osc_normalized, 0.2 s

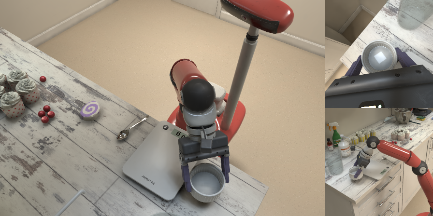R 529 314 971, 37 45 -81, 78 -63 0, 88. Camera 831 401 1596, -52 -39 -76, -60 80 0

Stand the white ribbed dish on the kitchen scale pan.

[-0.010, -0.257, 0.044, 0.000, 0.002, -0.122, -0.44]
